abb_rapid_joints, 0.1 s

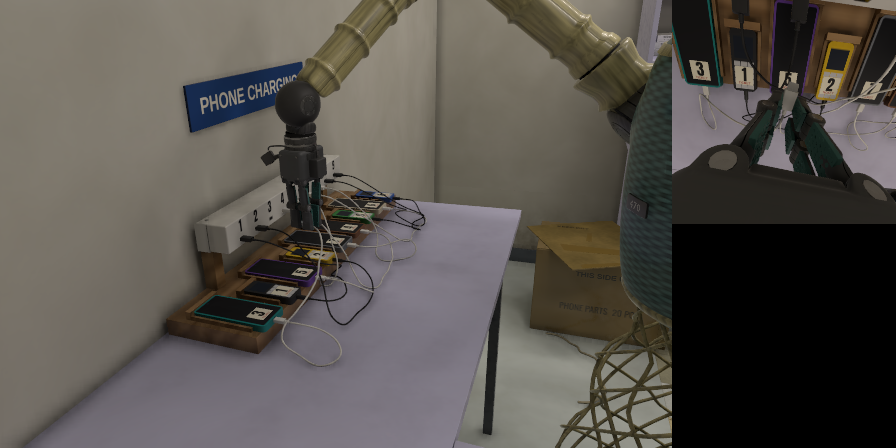R joints 137 18 25 98 -38 -51 67, 780 -166 976, 1 1 -100, -56 -83 -2, 15. Torso joints 596. Base. Camera 714 853 1356, 1 -93 -36, -100 1 -5
MoveAbsJ [136.5,17.9,24.6,97.7,-38.0,-50.9,67.4], vmax, fine, tool0;
g_MoveTo 14.9;
Set_torso [596.0];
Set_base [0.0,0.0,0.0];

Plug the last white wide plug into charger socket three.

MoveAbsJ [136.5,23.0,23.5,98.3,-42.0,-52.3,59.0], vmax, fine, tool0;
g_MoveTo 0.0;
